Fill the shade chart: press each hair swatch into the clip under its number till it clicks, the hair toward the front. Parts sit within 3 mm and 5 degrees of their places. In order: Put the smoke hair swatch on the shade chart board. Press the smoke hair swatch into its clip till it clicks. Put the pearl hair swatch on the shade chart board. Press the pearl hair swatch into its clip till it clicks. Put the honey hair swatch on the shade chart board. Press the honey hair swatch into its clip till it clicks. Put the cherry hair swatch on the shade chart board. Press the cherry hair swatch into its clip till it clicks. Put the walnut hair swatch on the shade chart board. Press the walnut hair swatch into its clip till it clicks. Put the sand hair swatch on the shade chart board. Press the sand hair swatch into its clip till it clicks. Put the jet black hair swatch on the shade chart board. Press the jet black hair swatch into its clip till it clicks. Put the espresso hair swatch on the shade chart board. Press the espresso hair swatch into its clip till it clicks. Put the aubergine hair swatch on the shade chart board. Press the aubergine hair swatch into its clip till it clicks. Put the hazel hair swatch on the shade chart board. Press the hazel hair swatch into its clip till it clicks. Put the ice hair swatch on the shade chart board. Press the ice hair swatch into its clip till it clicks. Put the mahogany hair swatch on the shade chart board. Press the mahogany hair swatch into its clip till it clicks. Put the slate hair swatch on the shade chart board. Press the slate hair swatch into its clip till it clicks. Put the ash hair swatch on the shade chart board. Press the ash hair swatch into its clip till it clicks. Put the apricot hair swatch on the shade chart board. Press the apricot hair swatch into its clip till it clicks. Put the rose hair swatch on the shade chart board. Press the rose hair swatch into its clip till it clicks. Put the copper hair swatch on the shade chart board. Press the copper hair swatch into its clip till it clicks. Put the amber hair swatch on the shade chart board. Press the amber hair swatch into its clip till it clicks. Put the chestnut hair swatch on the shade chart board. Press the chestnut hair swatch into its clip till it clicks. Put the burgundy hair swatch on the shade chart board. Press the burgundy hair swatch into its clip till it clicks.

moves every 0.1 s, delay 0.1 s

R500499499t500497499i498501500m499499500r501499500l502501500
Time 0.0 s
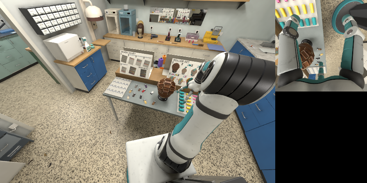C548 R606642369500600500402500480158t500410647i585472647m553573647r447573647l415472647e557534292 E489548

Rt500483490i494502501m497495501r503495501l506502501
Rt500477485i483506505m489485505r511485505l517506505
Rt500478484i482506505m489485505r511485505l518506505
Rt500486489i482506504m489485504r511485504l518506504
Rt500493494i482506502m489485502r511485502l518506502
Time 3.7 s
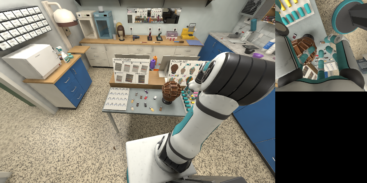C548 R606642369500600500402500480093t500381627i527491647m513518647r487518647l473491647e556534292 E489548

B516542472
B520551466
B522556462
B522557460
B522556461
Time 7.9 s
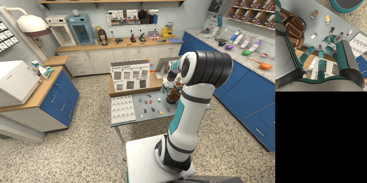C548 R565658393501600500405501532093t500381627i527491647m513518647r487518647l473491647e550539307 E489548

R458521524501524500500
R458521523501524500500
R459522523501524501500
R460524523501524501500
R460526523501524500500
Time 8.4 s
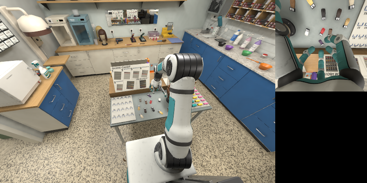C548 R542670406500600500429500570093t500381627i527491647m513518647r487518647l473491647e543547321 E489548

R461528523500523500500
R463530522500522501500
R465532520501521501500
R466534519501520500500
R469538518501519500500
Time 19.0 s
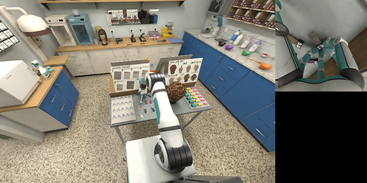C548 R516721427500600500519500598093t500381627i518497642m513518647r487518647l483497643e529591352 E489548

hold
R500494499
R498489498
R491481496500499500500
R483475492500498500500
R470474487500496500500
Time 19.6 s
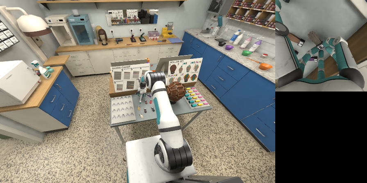C548 R513716426500600500518500598093t500381627i517496642m513518647r487518647l483497643e528588350 E489548

R459477484500494500500
R453483482500492500500
R451488481500491500500
R450492480499491500500
R450495480499491500500
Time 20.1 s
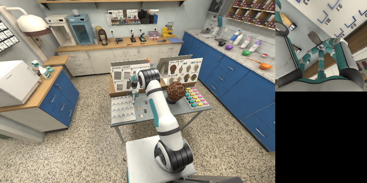C548 R490706417501600500504500600093t500381627i517496642m513518647r487518647l483497643e518579344 E489548

R450498480500491501500
R450500480500491501500
R451502480500492501500
R451505481500492501500
R453509482500493500500
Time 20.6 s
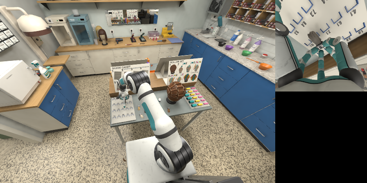C548 R462707406500600500488500599093t500381627i517496642m513518647r487518647l483497643e504580338 E489548

R459512483500495500500
R470512487500497501500
R482511492500498501500
R493508496
R499504498
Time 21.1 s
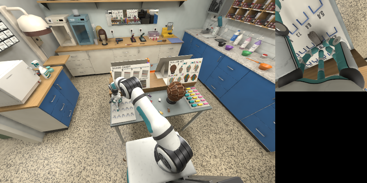C548 R445713400501600500481500598093t500381627i517496642m513518647r487518647l483497643e494588335 E489548

hold
R501499500
hold
R501499499
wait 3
R503502497
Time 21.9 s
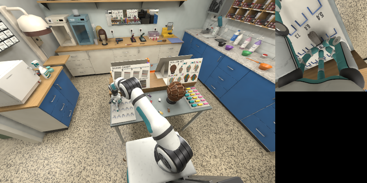C548 R445714400500600500481500598093t500381627i517496642m513518647r487518647l483497643e493589335 E489548

R504506495
R503508496500501500500
R502507497
R502505499
R501502499
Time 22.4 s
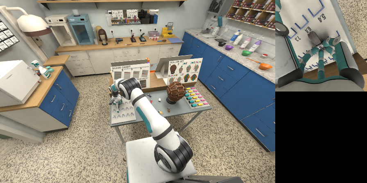C548 R446718398500600500482500598093t500381627i517496642m513518647r487518647l483497643e493590336 E489548

R501500499
R501500499
hold
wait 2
Ri506498500l494498500
hold
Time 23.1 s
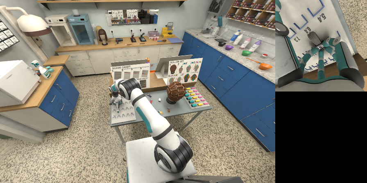C548 R446719399500600500482500598093t500381627i517497642m513518647r487518647l483497643e493591336 E489548

Ri506498499l494498499
Ri506497499l494497499
Ri506497502l494497502
Ri502498503l497497503
Ri498499502l501498502
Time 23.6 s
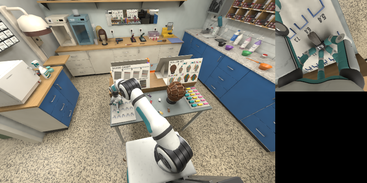C548 R446719398500600500482500598093t500381627i526493642m513518647r487518647l475494643e493591336 E489548

Ri497500502l501499502
Ri499500502l501500502
Ri500500502
hold
Rl501500500
R502497498
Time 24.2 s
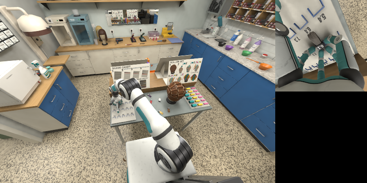C548 R446719398500600500482500598093t500381627i525492646m513518647r487518647l474492647e493591336 E489548

R505488495
R508481492
R510487490500499500500
R510500490
R506508496
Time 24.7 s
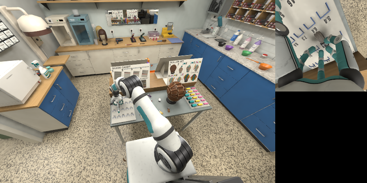C548 R449714395500600500481500598093t500381627i525492646m513518647r487518647l475492647e495584334 E489548

R501509501
R500509502
R501510500m502504503
R503509498m504508505
Rm504511505
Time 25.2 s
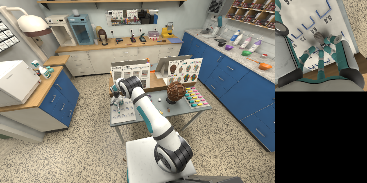C548 R448717396500600501481499598089t500381627i525492646m510513643r487518647l475492647e494586335 E489548

Rm505513506
Rm505515506
R503506496m504516506
R504499495m503516506
R506490493m502514505
R511480492500499500500m500511504
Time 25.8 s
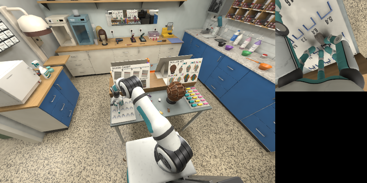C548 R449716395500600500481500598092t500381627i525492646m512517644r487518647l475492647e495585335 E489548

R518474491500497500500m501501503
R532476486500495500500m501493500
R543482482500494500500m500491499
R549489480500493500500
R551494478499492499500
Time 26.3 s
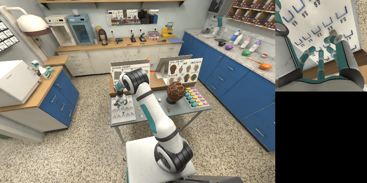C548 R462706389500600501474499597095t500381627i525492646m514522648r487518647l475492647e502570330 E489548

R551499478499491499500m500498499
R551502479500491500500
R551505479500491500500
R550508479500492499500
R547512480500493499500
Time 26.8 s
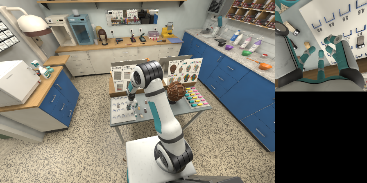C548 R490706378499600500459500591093t500381627i525492646m513518647r487518647l475492647e515559327 E489548

R542515482500494500500
R530514487500496500500
R519513492
R509509496
R504505498
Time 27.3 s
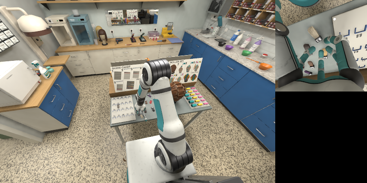C548 R508714371500600500451500587093t500381627i525492646m513518647r487518647l475492647e522558330 E489548

hold
hold
hold
R501507499
R501515499500499500500
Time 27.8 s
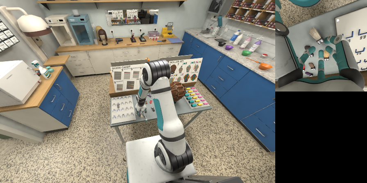C548 R509716370500600500451500587093t500381627i525492646m513518647r487518647l475492647e522559331 E489548

R501515499
R501509499
R501504498
hold
hold
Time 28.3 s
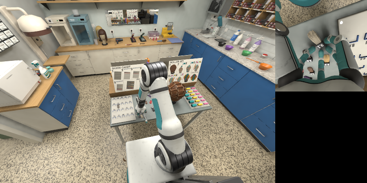C548 R509721370500600500450500587093t500381627i525492646m513518647r487518647l475492647e521564335 E489548

Ri493502501l507502501
Ri491503498l509503499
Ri486504493l514504493
Ri486504493l514504493
Ri486504492l514504492
Ri486502492l514502492
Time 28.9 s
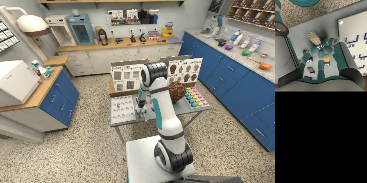C548 R509721370500600500450500587093t500381627i518496644m513518647r487518647l482495645e521564335 E489548

Ri486501492
hold
Ri487500493
hold
hold
R500494500
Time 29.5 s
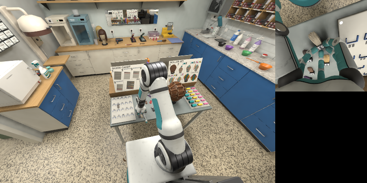C548 R509721370500600500450500587093t500381627i517497644m513518647r487518647l482496645e521564335 E489548

R498488502
R492482507500502500500
R485478513500504500500
R475479521500506500500
R466483528500508500500
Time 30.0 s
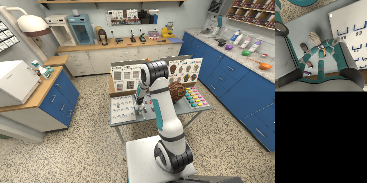C548 R504713374500600500454500589093t500381627i517497644m513518647r487518647l482496645e520560331 E489548

R462490531500509500500
R461494532500510500500
R461499532500510501500
R462502532500509501500
R464506530500508501500
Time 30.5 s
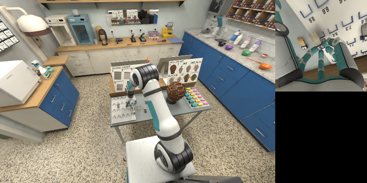C548 R482710391501600500470501595093t500381627i517497644m513518647r487518647l482496645e512567333 E489548

R468509527501507501500
R477511519501505500500
R486511511
R494507504
R499503501
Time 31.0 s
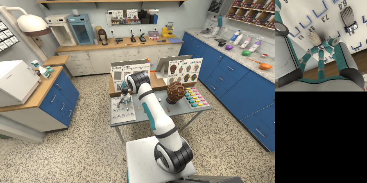C548 R469716402501600499479501598093t500381627i517497644m513518647r487518647l482496645e505581338 E489548

R501501500
hold
hold
R501499499
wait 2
R501502499
R501504499
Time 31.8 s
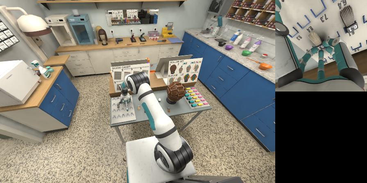C548 R469717402501600500479500598093t500381627i517497644m513518647r487518647l482496645e504582339 E489548

R501504499
R501502499
R501501499
R501500499
hold
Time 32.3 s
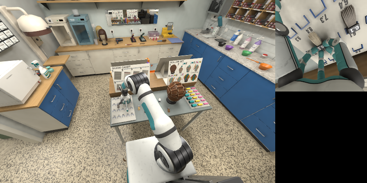C548 R469719402501600500479500598093t500381627i517497644m513518647r487518647l482497645e504583340 E489548

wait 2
Ri506498500l494498500
hold
Ri506498499l494498499
Ri506497499l494497499
Ri505497502l495497501
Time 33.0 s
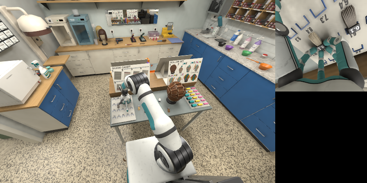C548 R469719402501600500479500598093t500381627i522495643m513518647r487518647l478495644e504583340 E489548

Ri503497503l498497503
Ri500499503
Ri499499502
hold
Rl501500500
hold
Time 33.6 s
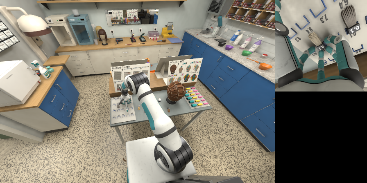C548 R469719402501600500479500598093t500381627i526492647m513518647r487518647l474492646e504583340 E489548

hold
R504489496500501501500
R508480493
R511486491500501500500
R511500491
R506508496500501500500
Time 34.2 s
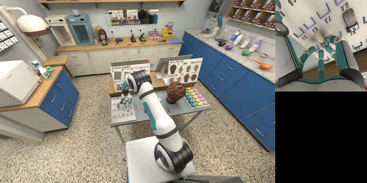C548 R472714400500600500480500598093t500381627i526492647m513518647r487518647l475492646e506578338 E489548

R501508502
R500508502
R501510500m501504503
Rm502507504
Rm502510505
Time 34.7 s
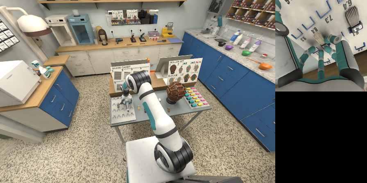C548 R471717401499600501481499598089t500381627i526492647m511512643r487518647l475492646e505580339 E489548

Rm502513505
Rm503515506
R504505497m503516506
R505498495m502516506
R507490493m501515505
R512481494499499499500m500512504
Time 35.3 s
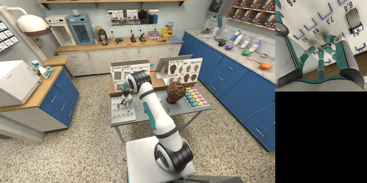C548 R472716399499600500481500598094t500381627i526492647m512522646r487518647l475492646e506579339 E489548

R521475494500497499500m502500502
R535476491500495500500m502493500
R546481489500492500500m501491499
R552488488500490500500m500493498
R554493487499489500500m499496499
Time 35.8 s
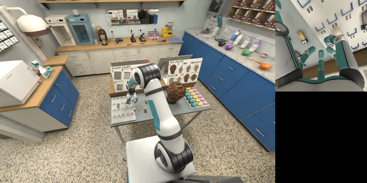C548 R489705395500600501471499596095t500381627i526492647m514521648r487518647l475492646e514566334 E489548

R555496487499488500500
R554497488500488500500
R554500487500488499500m500499500
R555502487500487499500
R555503488500487499500
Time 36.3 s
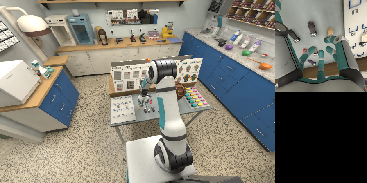C548 R518705389500600500450500587093t500381627i526492647m513519647r487518647l475492646e529558332 E489548

R554504487500488500500
R553506487500488500500
R553509487500489499500
R550512489500491499500
R545513490500493499500
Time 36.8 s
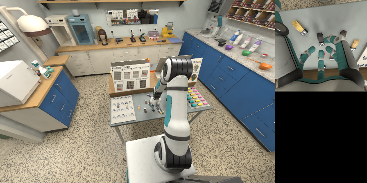C548 R547709383500600500432500574093t500381627i526492647m513518647r487518647l475492646e544557332 E489548

R533513492500495499500
R521513494
R510509497
R503504499
hold
